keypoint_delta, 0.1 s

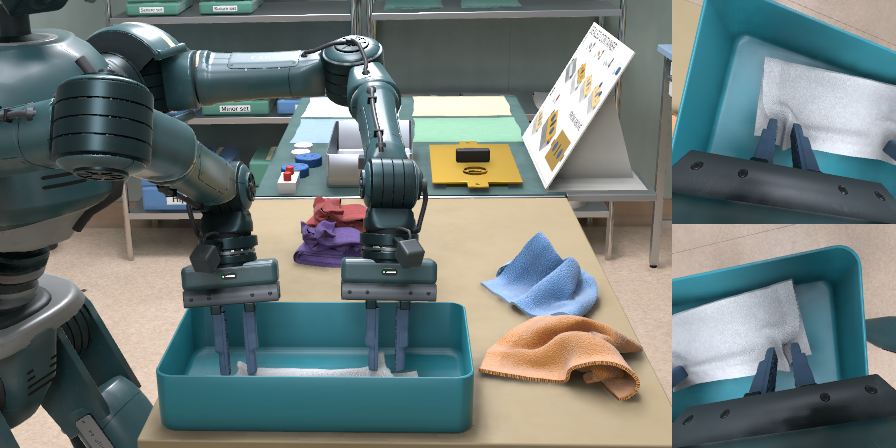R -129 539 1102, 6 96 -29, -100 5 -3, 20. L 46 540 1106, -4 96 -29, -100 -5 0, 20. Base. Camera 576, -1 32 95, 100 3 0

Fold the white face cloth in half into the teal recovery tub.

R507499499489503503499501504 L492498498513503505503501505 B500500500
